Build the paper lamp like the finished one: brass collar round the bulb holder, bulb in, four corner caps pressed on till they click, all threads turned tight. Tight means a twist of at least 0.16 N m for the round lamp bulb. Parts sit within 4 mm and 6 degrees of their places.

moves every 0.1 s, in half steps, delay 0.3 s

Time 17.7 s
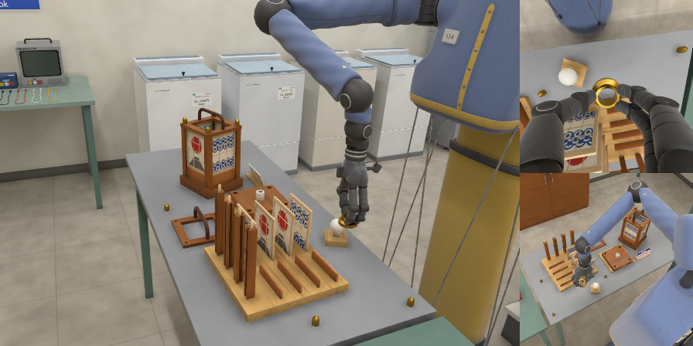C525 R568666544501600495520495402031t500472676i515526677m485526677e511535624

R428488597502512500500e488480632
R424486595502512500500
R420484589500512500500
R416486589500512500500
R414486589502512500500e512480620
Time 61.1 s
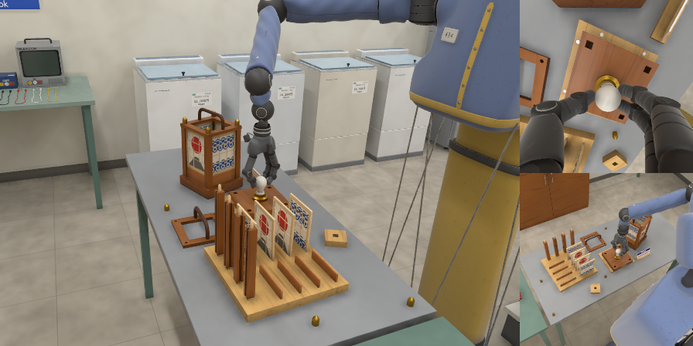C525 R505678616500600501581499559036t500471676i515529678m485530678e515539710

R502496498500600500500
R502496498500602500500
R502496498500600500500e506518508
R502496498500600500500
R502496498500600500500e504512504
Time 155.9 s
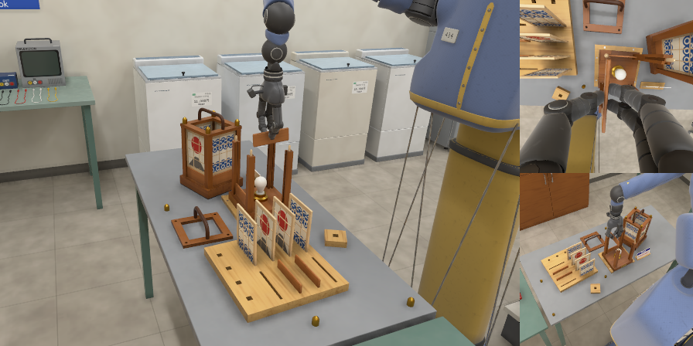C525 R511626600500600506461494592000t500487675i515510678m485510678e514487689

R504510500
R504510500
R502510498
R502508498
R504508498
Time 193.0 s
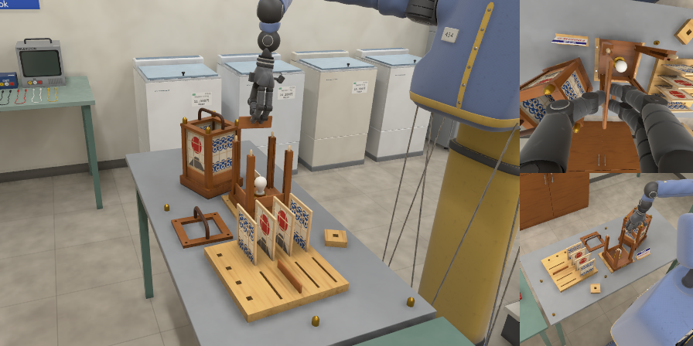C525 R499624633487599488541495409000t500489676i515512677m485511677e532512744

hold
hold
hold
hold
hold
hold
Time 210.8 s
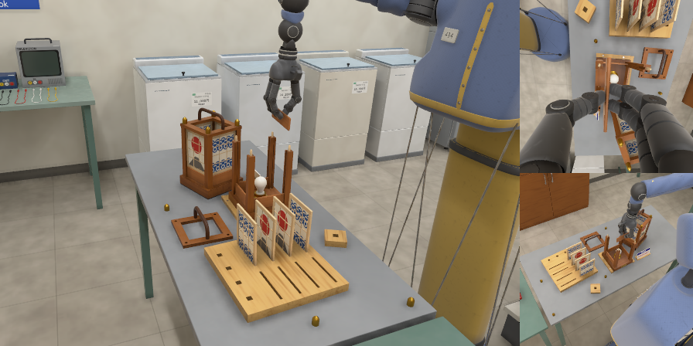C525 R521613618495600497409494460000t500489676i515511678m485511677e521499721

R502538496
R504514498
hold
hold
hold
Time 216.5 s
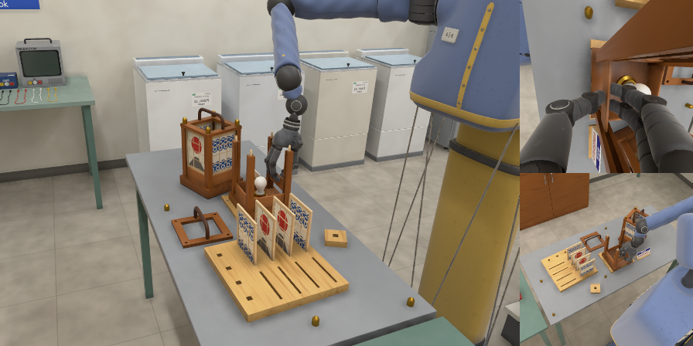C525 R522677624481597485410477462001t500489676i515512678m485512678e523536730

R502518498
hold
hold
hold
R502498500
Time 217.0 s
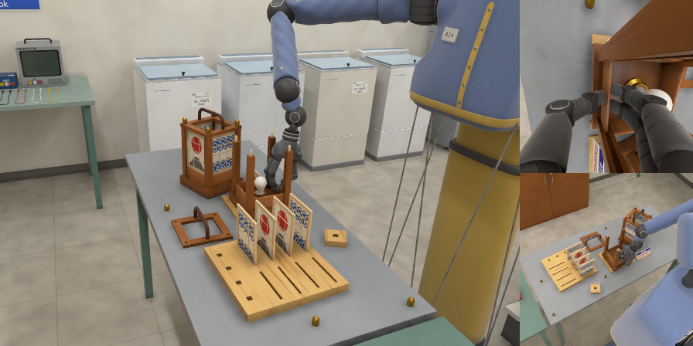C525 R522686624481597484410477462001t500489676i515512678m485512678e524543729

hold
R502498498
hold
Rt500506498i500493498m500494498
Rt500501500i500499500m500499500
Rt500499500i500501500m500501500
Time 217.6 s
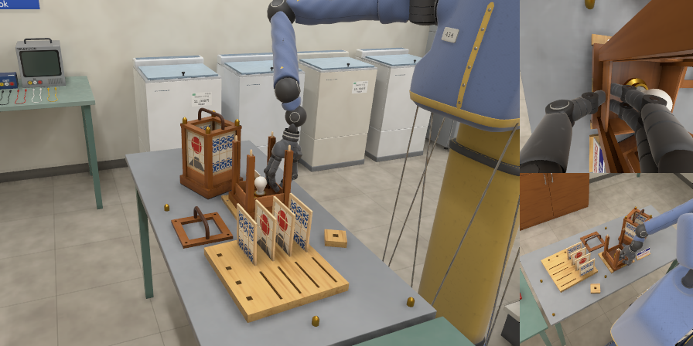C525 R522686624481597484410476462001t500489676i515512678m485512678e524543729

Rt500498500i500502500m500502500
Rt500497499i500503499m500503499
Rm500503500
Rt500498500m500502500
Rt500498500
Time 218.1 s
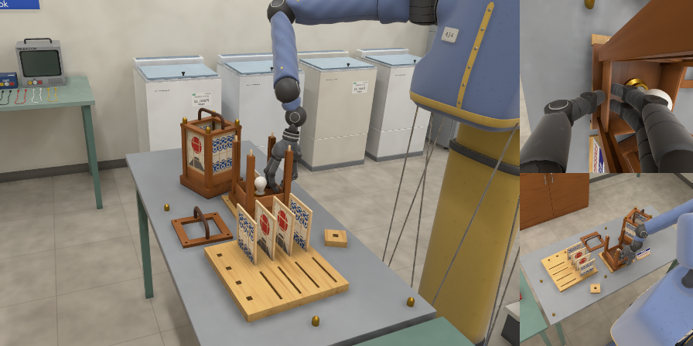C525 R522686624481597484410476462005t500486676i515514678m485514678e524543729

R502490500t500498501m500501500
R502474500
R504454498t500498500i500501500
R504436498t500499500
R504418498e508462518
R502398500e508444520
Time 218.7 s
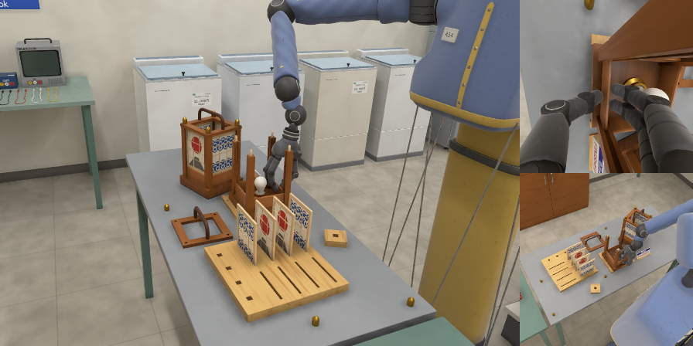C525 R522684624481597484411476462011t500483676i515516678m485516678e524542730

R502384500t500494500i500506500m500506500
R504376498
R504374498e512444522
R504374498502500500500e512442518
R508376492504492500500e508440510
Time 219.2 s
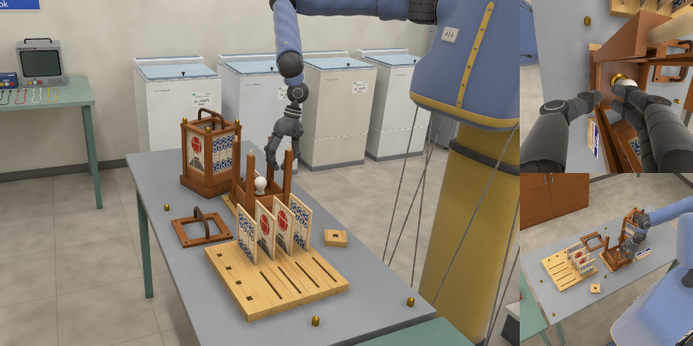C525 R522661624481597483411476462015t500480676i515518678m485518678e526530735

R518380476504474500500e504442500
R533402459506454500500e494452486
R545444443508434500500e481470462
R553480429510420500500e465482437
R555510425510416502500e459498425
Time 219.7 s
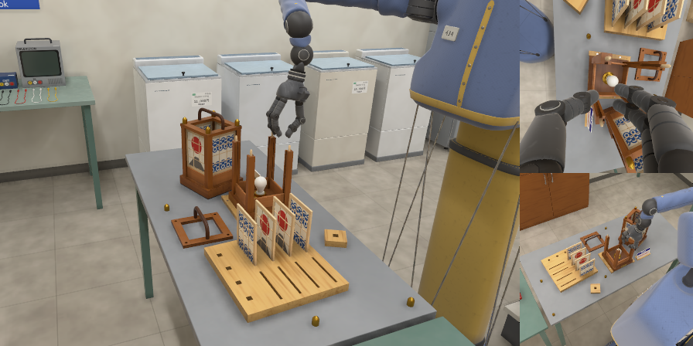C525 R523629622482597483414476455024t500476676i515523678m485522678e528515739

R555524425508416502500e459504417
R557530429508416504500e459510413
R555526429506414506500e464510409
R547528429504416506500e470512409
R533528429504416506500e473514412
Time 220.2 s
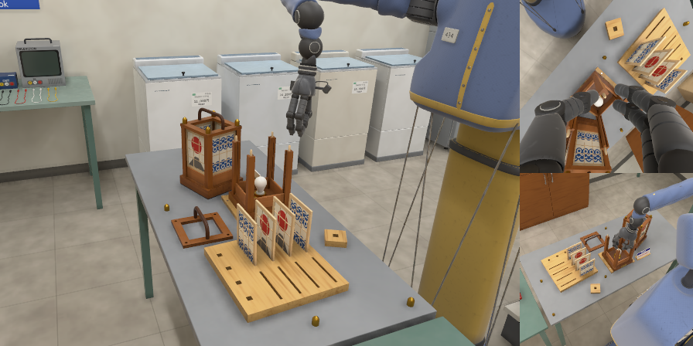C525 R536625604493598482463481409024t500476676i515523678m485523678e519510720

R517524426502416508500e477512418
R503526426502416508500e481514420
R487530428500416508500e485510432
R469528427498414508500e489506440
R457526429496416508500
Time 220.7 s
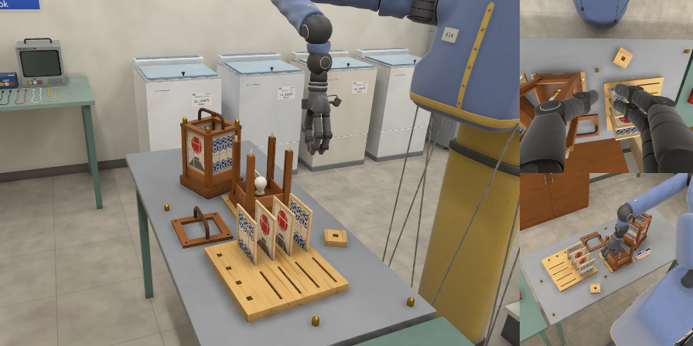C525 R546633585501599485539485409024t500476676i515523678m485523678e510512693

R451530429496416510500
R447526429494416510500e497504438
R445526427494416508500e497500438
R447524429492418508500e499500438
R453524435492424506500
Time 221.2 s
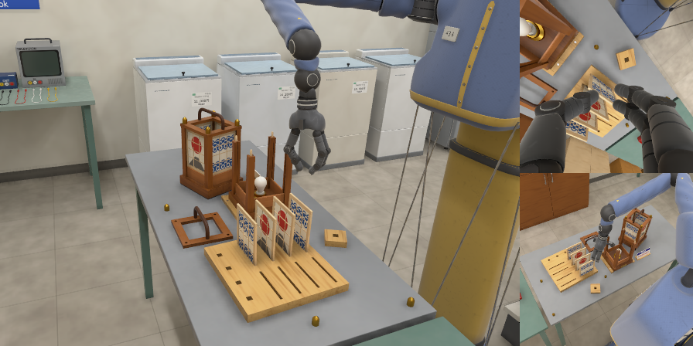C525 R537641566506599486592489463024t500476676i515523678m485523678e507514674

R459522443492434506500
R469524459494450504500
R484524476496472502500
R496524492498490500500
hold
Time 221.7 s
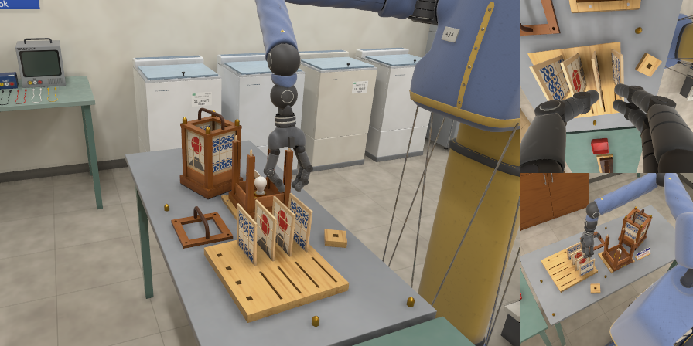C525 R524649549511598487594493533024t500476676i515523678m485523678e506513657

hold
hold
R504498498
hold
hold
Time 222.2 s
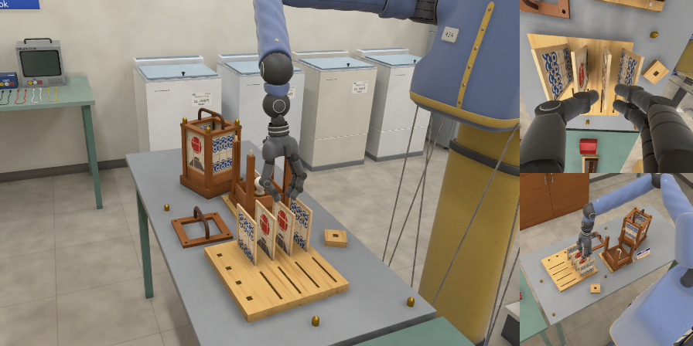C525 R521654546513598487589494545024t500476676i515523678m485523678e506516653

hold
R506512500500500502500
R506528498498500504500
R506536498e500520490
R504532498e500516490
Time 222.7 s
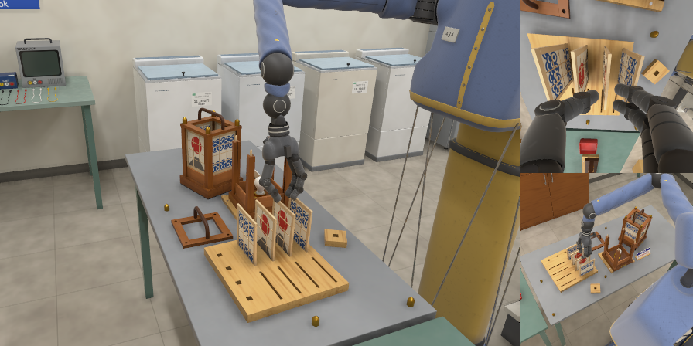C525 R521654546513598487589495545024t500476676i515523678m485523678e506516653

R504526498e500522494
R502522500
hold
R502502500
hold
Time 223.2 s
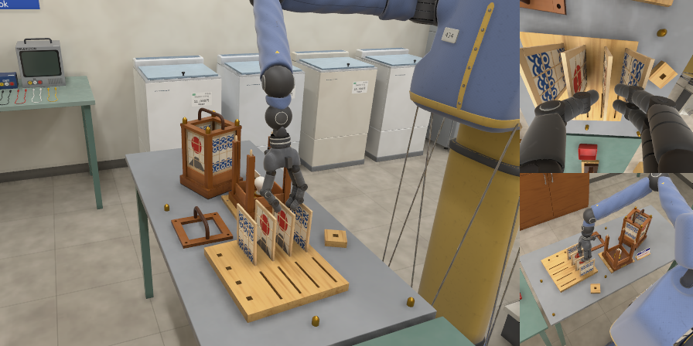C525 R522663545512598486589496545024t500476676i515523678m485523678e506521651

Rt500504500i500496500m500495500
hold
Rt500504500i500496500m500495500
Rt500504500i500496500m500495500
Rt500504500i500496500m500495500
Rt500504500i500496500m500495500
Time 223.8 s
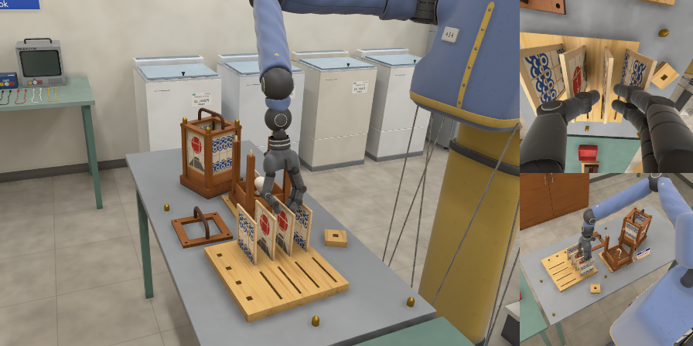C525 R522664545511598486589496545019t500479676i515520678m485519678e506522651

Rt500504500i500496500m500495500
Rt500504500i500496500m500495500
Rt500504500i500496500m500495500
Rt500499500i500496500m500500499
Ri500496500m500500499
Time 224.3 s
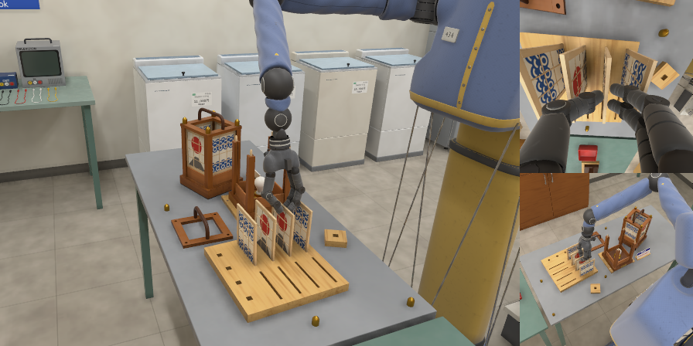C525 R522664545511598486589496545007t500484676i515515678m485512678e506522651

Rt500505498i500498499m500495498
Rt500513495i500494497m500490497
Rt500520492i500489495m500485495
Rt500520491i500487494m500484493
hold
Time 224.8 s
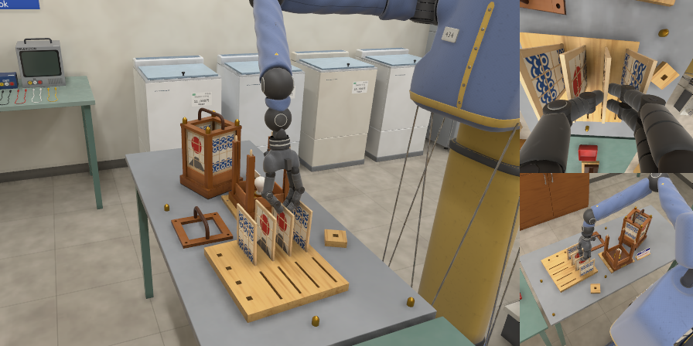C525 R522664545511598486589496545003t500485677i515511678m485510678e506522651

Rt500518491
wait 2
R504476500
R504452500
R504426500
R506406500e504444512
R504384498e506428514
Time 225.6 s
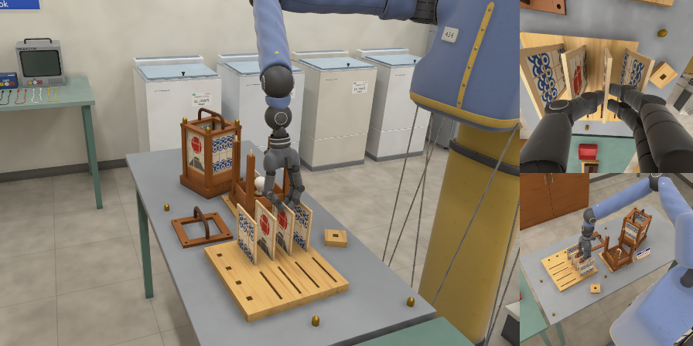C525 R522659546511598485589496545000t500487676i515510677m485510678e506519652

R504372498e508424520
R502364498e510424522
R504366500502500500500e514422518
R504366502
R504368508
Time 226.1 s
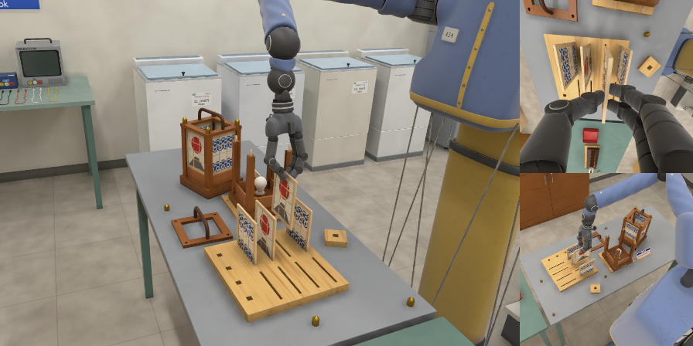C525 R522633546511598485589497545000t500487676i515510677m485510678e507505657

R502372528500500498500e517436552
R501386554e519442574
R501414588498502498500e520460604
R500444612498502496500
R498470626496502494500
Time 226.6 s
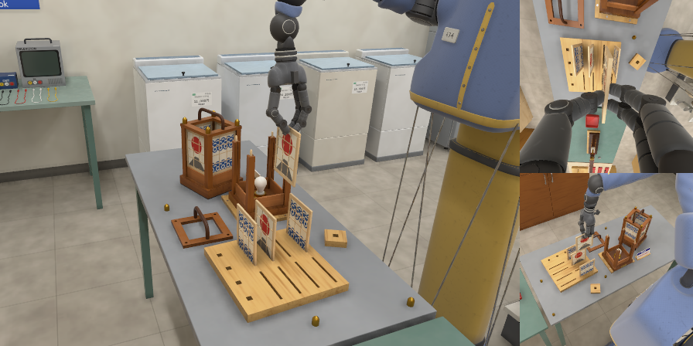C525 R522600550511598485590497544000t500487676i515510677m485510678e511485666

R498486628
R498494630498502496500m500483492e534522643
R500494628498502496500e542524637
R500492628498502496500e550530641
R502494630498502496500e556540637
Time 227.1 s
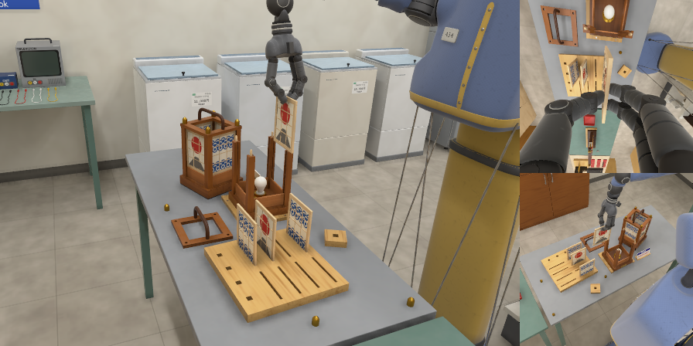C525 R521589581513597481590496543000t500487676i515510677m485510678e518482700

R500494626496502496500e564538631
R498498620498502496500
R498512592
R501526558500500498500
R502532524
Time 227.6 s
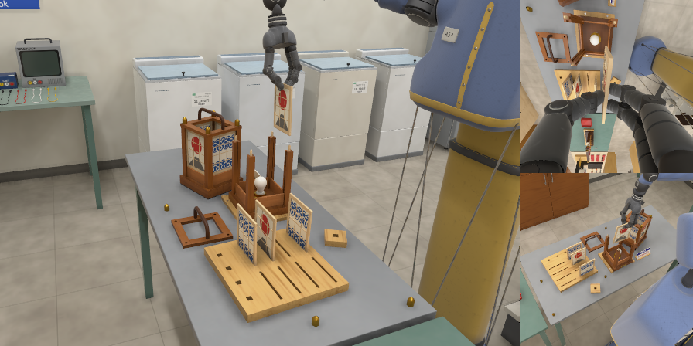C525 R520588615516596477591495541000t500487676i515510677m485509678e532489736

R502530506
R502518498
hold
hold
hold
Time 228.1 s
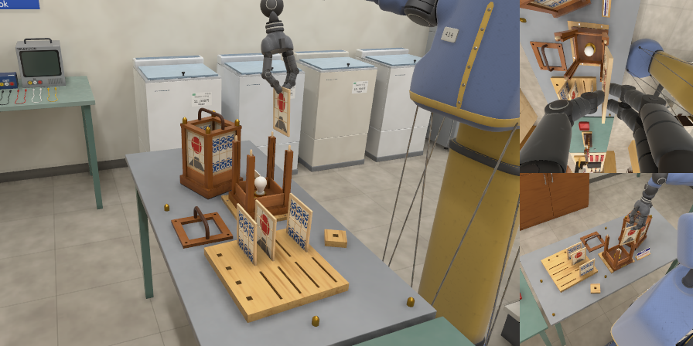C525 R520595626517596476591494541000t500487676i515510677m485509678e539497749

hold
hold
hold
hold
hold
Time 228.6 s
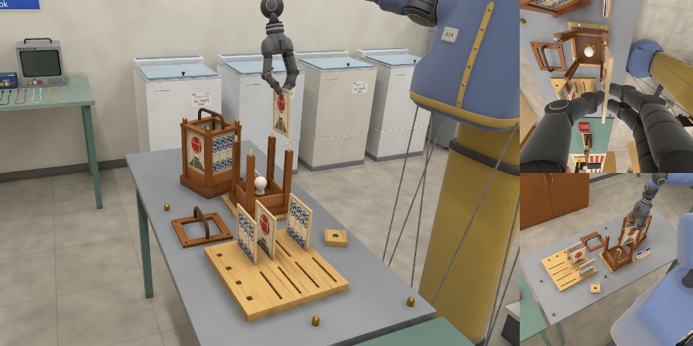C525 R520595627517596476591494541000t500487676i515510677m485509678e539497749

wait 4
R502502498
R502506496
R504508496t500517492
R504508496
R504508496
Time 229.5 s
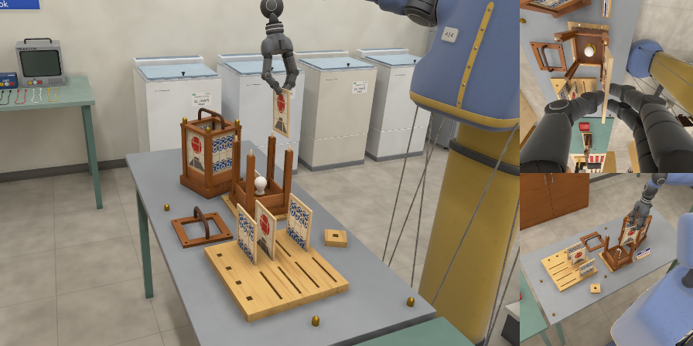C525 R519595626517596476591494541000t500487676i515510677m485509678e538498749

R504508498
R504510498
R502510498
R502508498
R504508498
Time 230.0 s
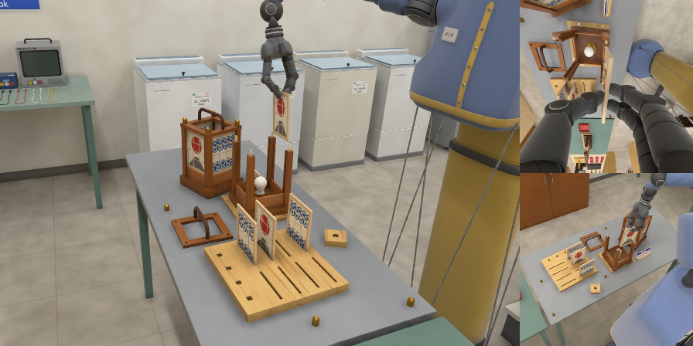C525 R519598626517596476591494541000t500487676i515510677m485509678e538499748

R504508498e502502504
R504508500
R504508500
R504508500
R504508502
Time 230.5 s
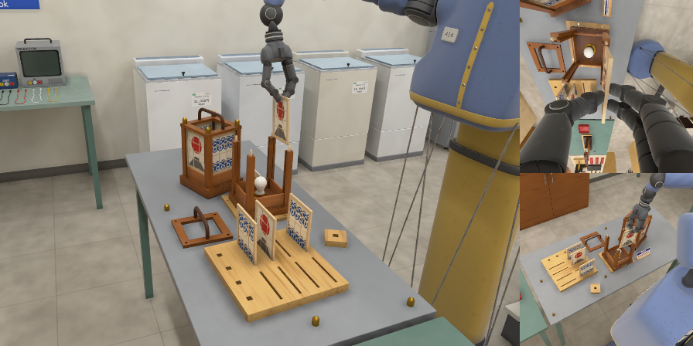C525 R519602626517596476591494541000t500487676i515510677m485509678e537499748

R506508504
R506508502m500482491
R504508500
R504508498
R504508498
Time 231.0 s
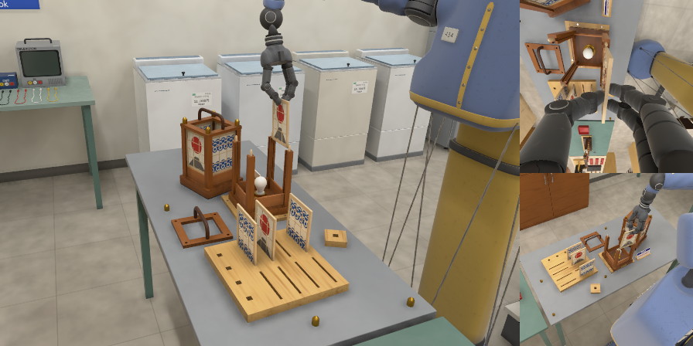C525 R520604626517596476591494541000t500487676i515510677m485509678e537500748

R504508498
R504508498
hold
hold
hold
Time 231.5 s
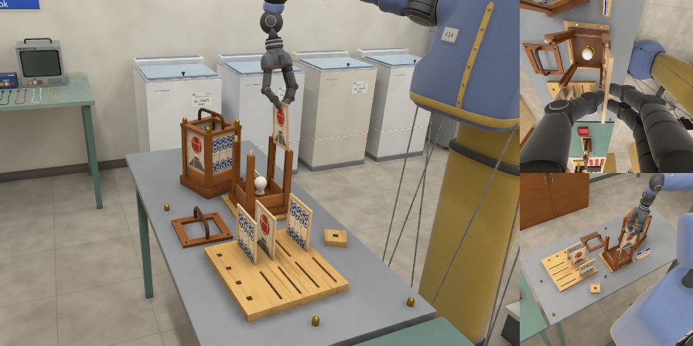C525 R520607626517596477591494541000t500487676i515510677m485509678e537502748

hold
R504506490506500504500t500515493i500489495m500484492
R506514482512500506500t500512495i500491496m500486494
R506520476514500506500t500510496i500493497m500488495
R506524480514502506500t500508497i500494498m500489496e471484453
R506532488t500507497i500495498m500490496
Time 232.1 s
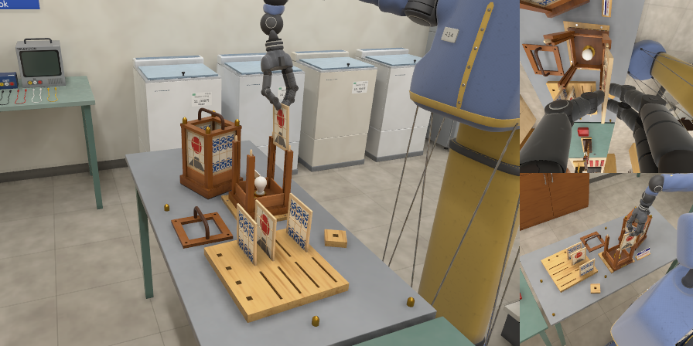C525 R520609626516596478591494541000t500487676i515510677m485509678e536502746

R508536496504500502500t500506498m500491496
R510542502i500496498
R508546504t500506498m500492496
R506552500
R502558498t500506498i500497499m500493497e490526490
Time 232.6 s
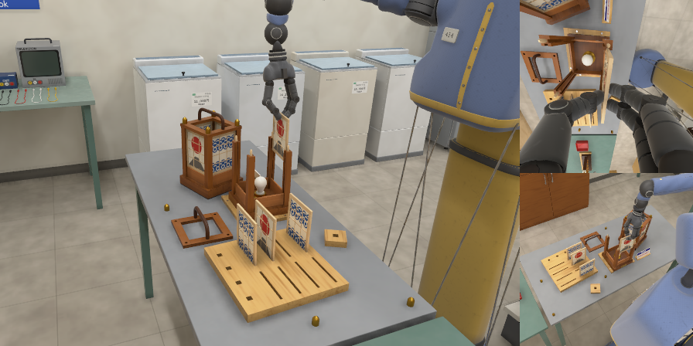C525 R521617622512598487592494540001t500486677i515511678m485509678e529499736

R502564496e490526492
R502566498t500505498e490530492
R502560498e492534496
R502550500e494528498
R504536500e496518500
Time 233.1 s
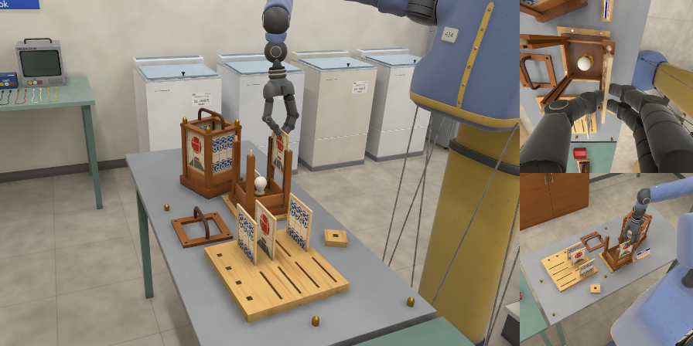C525 R521632622512598487591494540002t500486677i515511678m485509678e525506732

R504520498
R504508498
hold
hold
hold
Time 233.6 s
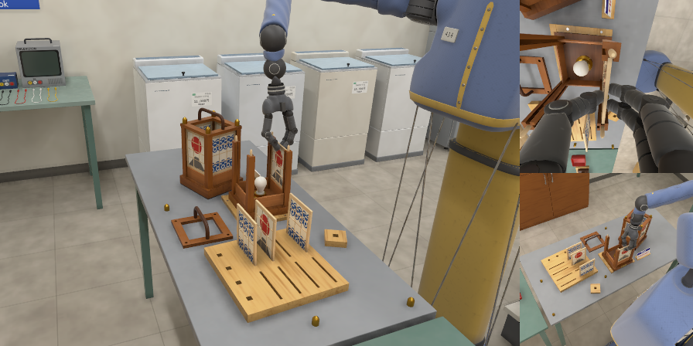C525 R521645622512598487591494540002t500486677i515511678m485509678e523511730

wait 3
Rt500503499i500499500m500496499
Rt500501500i500499500m500499500
Rt500499500i500501500m500501500
Rt500497500i500503500m500502500
Rt500496500i500504500m500504500
Rt500496500i500504500
Rt500499500m500505500
Ri500502500
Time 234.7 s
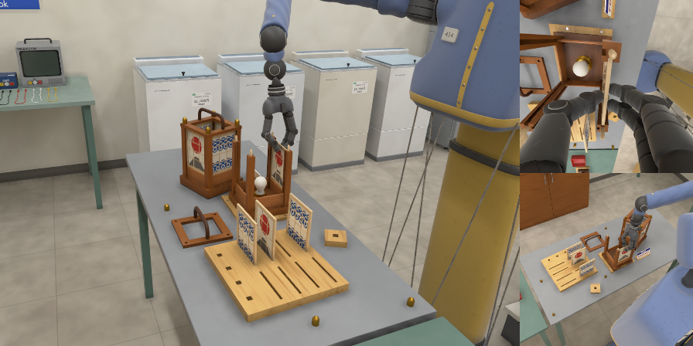C525 R521645622512598487591494540005t500484677i515512678m485511678e523511730

R504488498t500496499i500506500m500507499
R502468498t500495499i500507500m500507500
R502446500m500505500
R504422500t500498500
R504406494e514460512
